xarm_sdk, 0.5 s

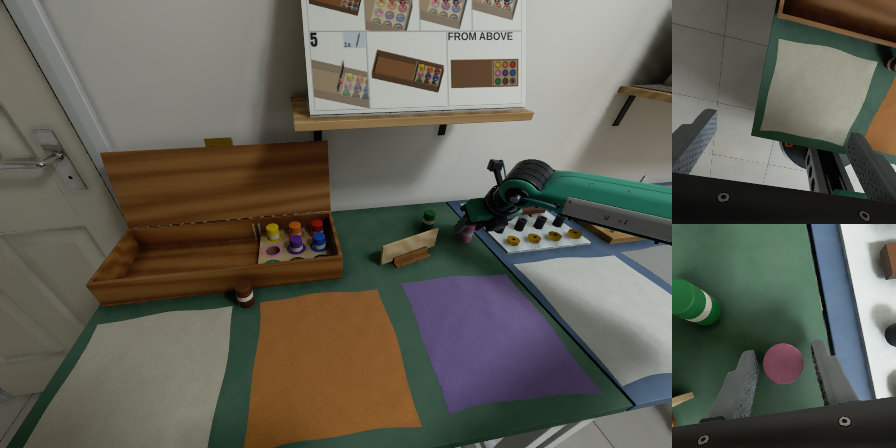R 619 -472 42, 51 -3 -86, -5 -100 0, 46. L 481 344 358, 0 0 -100, 0 -100 0, 110. Base. Head -12 36. Camera 139 -19 462, 79 -17 -59, -21 -98 0
right.set_servo_cartesian([618.7, -471.5, 42.2, 179.7, -30.4, -2.7])
right.set_gripper_position(353)
left.set_servo_cartesian([480.9, 343.6, 358.1, 180.0, 0.1, 0.0])
left.set_gripper_position(850)
base.move(0.0, 0.0, 0.0)
head.move(-11.9, 35.9)

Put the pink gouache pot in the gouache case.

right.set_servo_cartesian([618.7, -471.2, 43.0, 179.8, -30.3, -2.7])
right.set_gripper_position(152)
head.move(-11.8, 36.0)
